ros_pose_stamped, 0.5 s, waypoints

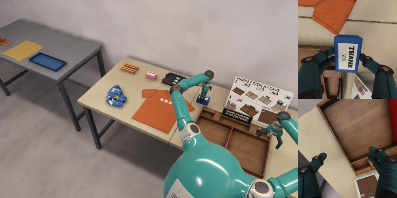R 504 -78 970, 0 -1 -100, 0 100 -1, 105, tips 0 -62 146, 12 60 147, -12 61 146. L 532 482 920, 1 0 -100, 92 38 1, 55, tips 0 36 145, 12 -36 146, -12 -36 146. Base. Camera -597 -232 2176, 44 55 -71, 78 -63 -1
right_pose: {position: {x: 0.5037, y: -0.0782, z: 0.9699}, orientation: {x: -0.001, y: -1.000, z: 0.004, w: 0.001}}
right_gripper: {position: 0.1050}
right_thumb: {thumb_x: 0.0000, thumb_y: -0.0617, thumb_z: 0.1456}
right_index: {index_x: 0.0115, index_y: 0.0602, index_z: 0.1467}
right_middle: {middle_x: -0.0115, middle_y: 0.0607, middle_z: 0.1465}
left_pose: {position: {x: 0.5323, y: 0.4819, z: 0.9199}, orientation: {x: 0.555, y: 0.832, z: 0.003, w: 0.001}}
left_gripper: {position: 0.0549}
left_thumb: {thumb_x: 0.0000, thumb_y: 0.0362, thumb_z: 0.1452}
left_index: {index_x: 0.0115, index_y: -0.0358, index_z: 0.1465}
left_middle: {middle_x: -0.0115, middle_y: -0.0358, middle_z: 0.1465}
base: {forward: 0.0000, left: 0.0000, turn_left: 0.000}

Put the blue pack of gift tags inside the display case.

right_pose: {position: {x: 0.5036, y: -0.0783, z: 0.9699}, orientation: {x: -0.001, y: -1.000, z: 0.004, w: 0.001}}
right_gripper: {position: 0.1052}
right_thumb: {thumb_x: 0.0000, thumb_y: -0.0613, thumb_z: 0.1454}
right_index: {index_x: 0.0115, index_y: 0.0601, index_z: 0.1465}
right_middle: {middle_x: -0.0115, middle_y: 0.0610, middle_z: 0.1464}
left_pose: {position: {x: 0.4884, y: 0.3863, z: 0.9124}, orientation: {x: 0.562, y: 0.827, z: 0.000, w: 0.002}}
left_gripper: {position: 0.0402}
left_thumb: {thumb_x: 0.0000, thumb_y: 0.0255, thumb_z: 0.1434}
left_index: {index_x: 0.0115, index_y: -0.0270, index_z: 0.1453}
left_middle: {middle_x: -0.0115, middle_y: -0.0270, middle_z: 0.1453}
base: {forward: 0.0000, left: -0.0001, turn_left: 0.000}
